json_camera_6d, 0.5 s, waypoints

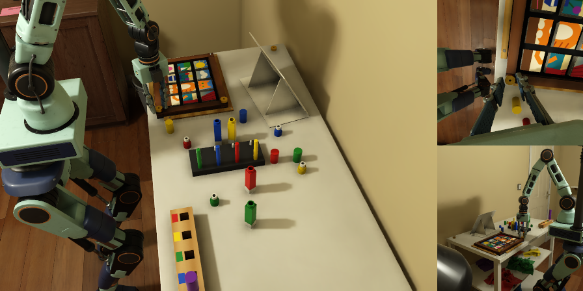R -203 -137 1340, 4 68 73, 85 -41 34, 31. Base. Camera 1730, -4 -68 -73
{"arm": {"position": [-0.203, -0.137, 1.340], "rotation": [-0.529, -0.604, 0.596, 0.848, -0.408, 0.339], "gripper": 0.031}, "base": [0.000, 0.000, 0.000]}

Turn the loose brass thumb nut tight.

{"arm": {"position": [-0.203, -0.137, 1.341], "rotation": [-0.987, 0.142, -0.081, -0.159, -0.713, 0.683], "gripper": 0.031}, "base": [0.000, 0.000, 0.000]}
